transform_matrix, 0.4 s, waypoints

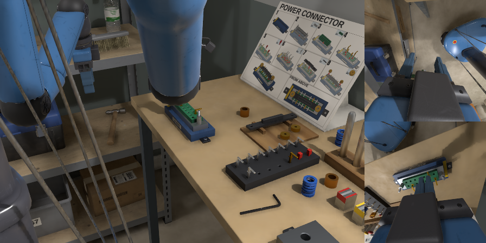R 471 153 94, 1 0 -100, 50 87 0, 6. L 324 383 105, 9 6 -99, -56 -82 -10, 54. Base. Camera -201 -511 545, 62 60 -50, 69 -72 -2
right matrix: -0.869 0.495 0.006 0.471 0.495 0.869 0.002 0.153 -0.004 0.005 -1.000 0.094; gripper: 0.006
left matrix: 0.823 -0.561 0.090 0.324 -0.567 -0.822 0.061 0.383 0.040 -0.101 -0.994 0.105; gripper: 0.054
base: 0.000 0.000 0.000

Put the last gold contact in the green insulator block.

right matrix: -0.271 0.963 -0.002 0.471 0.962 0.271 0.008 0.089 0.008 0.001 -1.000 0.103; gripper: 0.014
left matrix: 0.823 -0.561 0.090 0.325 -0.567 -0.822 0.061 0.383 0.040 -0.101 -0.994 0.105
